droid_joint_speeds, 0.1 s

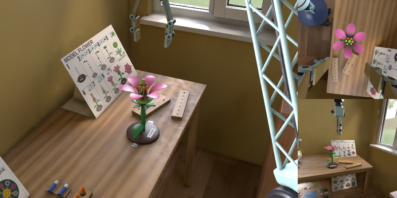R joints 41 26 86 0 68 -130, 611 -512 404, 0 0 -100, 100 -3 0, 110. Torso joints 31. Base. Camera 181 591 943, 31 -77 -57, -93 -38 1

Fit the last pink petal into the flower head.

done
